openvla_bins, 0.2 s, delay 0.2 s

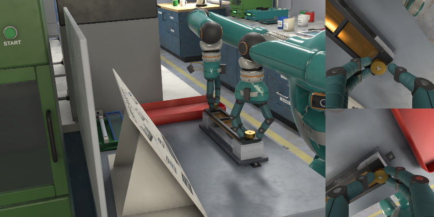R 167 -18 1355, 6 95 32, 28 -32 90, 17, tips 0 -17 144, 12 16 146, -12 18 146. L 241 64 1105, 5 95 31, 85 12 -52, 30, tips 0 24 146, 12 -23 147, -12 -23 147. Base. Camera 1334, -6 -95 -32

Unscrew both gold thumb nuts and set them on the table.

128 128 128 128 128 128 5 128 128 128 128 128 128 128 128 128 128 128 128 124 69 108 12 128 126 127 128 128 128 128 129 128 128 128 128
